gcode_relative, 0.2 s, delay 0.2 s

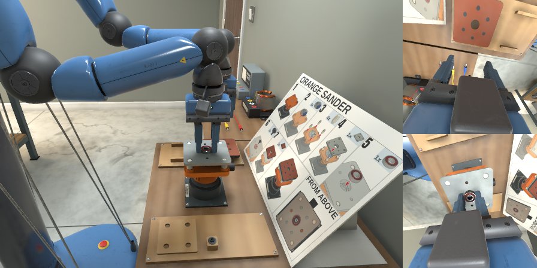R 499 -164 135, 0 0 -100, 100 -5 0, 26. L 573 83 108, 0 0 -100, -100 4 0, 72. Base. Camera 424 -671 443, 11 87 -47, 99 -11 2

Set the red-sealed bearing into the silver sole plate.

T1 G91 G1 X0.0 Y0.0 Z0.0 A0.0 B0.0 C0.0 S0.5
